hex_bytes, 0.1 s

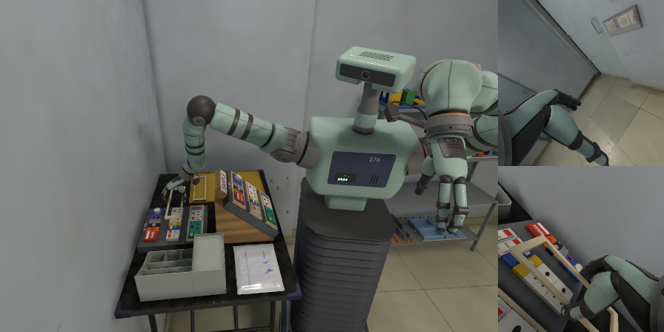R -295 687 981, 1 100 0, -99 1 -11, 54, tips 13 7 105, 18 73 105, 3 73 105. L 301 280 388, 0 100 0, 12 0 99, 81, tips 13 10 103, 18 -89 104, 3 -90 105. Base. Camera 783, 0 47 88, 100 -1 0

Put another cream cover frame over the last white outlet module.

8F4804847800800800842800800800800800800800800800800800800800800800000800800800800800800800800800800800800
